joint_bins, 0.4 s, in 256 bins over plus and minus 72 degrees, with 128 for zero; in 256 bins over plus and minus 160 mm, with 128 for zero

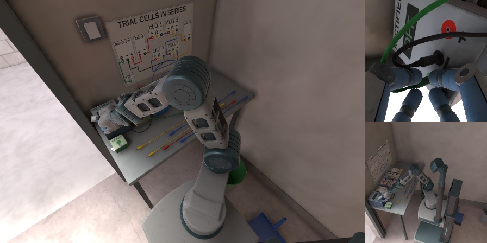R joints 56 -96 20 116 12 -5 -124, 611 156 125, 70 31 -65, -71 45 -55, 20, tips 0 -21 158, 18 0 158, 0 18 157, -21 0 158. Torso joints 529. Base. Head -34 50. Camera 4 120 696, 53 -36 -77, -56 -83 0

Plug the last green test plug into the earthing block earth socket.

130 125 123 131 129 131 131 39 128 127 128 130 128 128 128 130 128 128 128 128 128 128 128 128 128 128
